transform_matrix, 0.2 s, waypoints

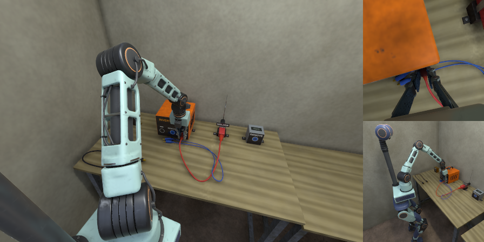R 570 83 57, 20 2 -98, 11 -99 1, 20. Base. Camera -95 -191 700, 74 31 -60, 38 -93 -1
matrix: 0.974 0.109 0.201 0.570 0.108 -0.994 0.017 0.083 0.201 0.006 -0.980 0.057; gripper: 0.020
base: 0.000 0.000 0.000

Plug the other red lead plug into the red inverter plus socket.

matrix: 0.968 0.110 0.227 0.585 0.108 -0.994 0.020 0.084 0.227 0.005 -0.974 0.058; gripper: 0.000
